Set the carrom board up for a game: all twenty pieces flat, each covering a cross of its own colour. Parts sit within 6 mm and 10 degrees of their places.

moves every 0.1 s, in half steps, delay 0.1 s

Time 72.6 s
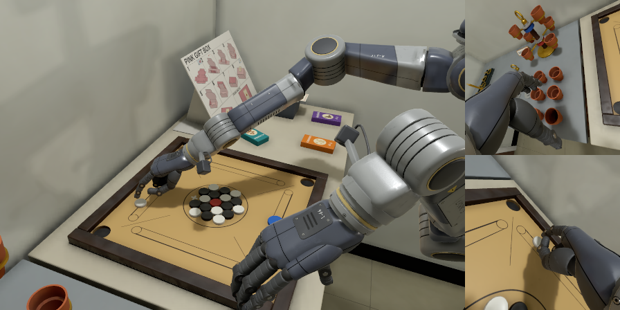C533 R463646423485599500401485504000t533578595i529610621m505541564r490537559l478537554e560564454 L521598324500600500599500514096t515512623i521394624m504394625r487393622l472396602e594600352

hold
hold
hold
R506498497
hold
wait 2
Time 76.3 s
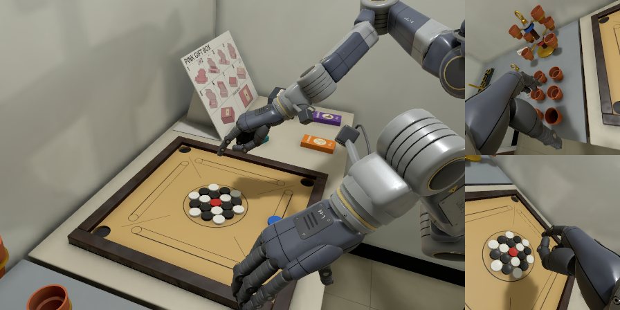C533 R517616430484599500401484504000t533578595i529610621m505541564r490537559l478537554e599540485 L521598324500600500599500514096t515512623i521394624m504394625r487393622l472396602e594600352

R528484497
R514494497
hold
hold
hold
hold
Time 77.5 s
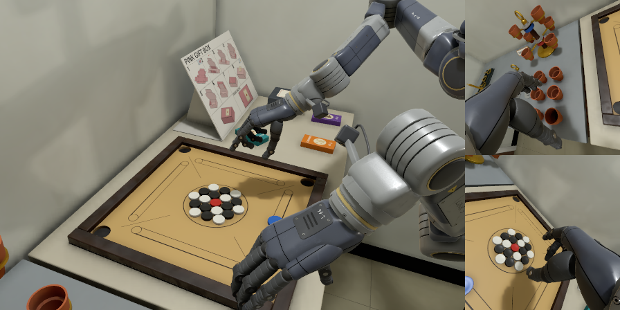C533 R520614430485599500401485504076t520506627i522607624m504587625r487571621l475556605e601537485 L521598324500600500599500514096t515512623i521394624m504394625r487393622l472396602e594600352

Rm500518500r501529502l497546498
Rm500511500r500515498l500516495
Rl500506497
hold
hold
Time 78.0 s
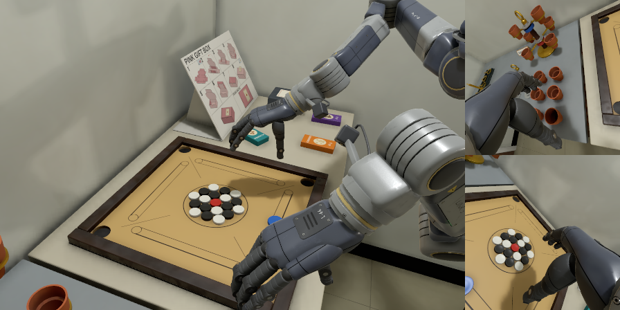C533 R520614430485599500401485504096t515488623i522606624m504607626r487606622l472604603e601537485 L521598324500600500599500514096t515512623i521394624m504394625r487393622l472396602e594600352

hold
hold
hold
hold
hold
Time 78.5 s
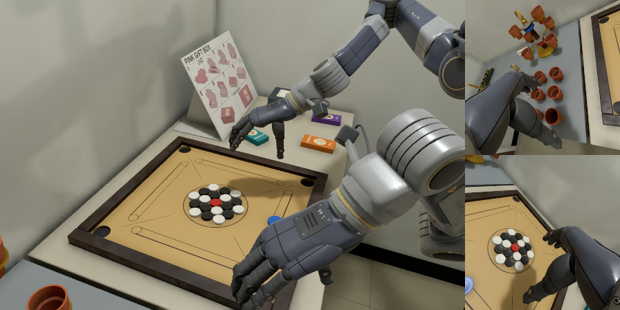C533 R520614430485599500401485504096t515488623i522606624m504607626r487607622l472604602e601537485 L521598324500600500599500514096t515512623i521394624m504394625r487393622l472396602e594600352

hold
hold
hold
hold
hold
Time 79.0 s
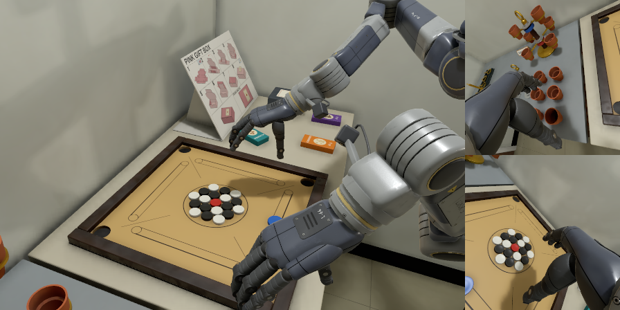C533 R520614430485599500401485504096t515488623i522606624m504607626r487607622l472604602e601537485 L521598324500600500599500514096t515512623i521394624m504394625r487393622l472396602e594600352

done
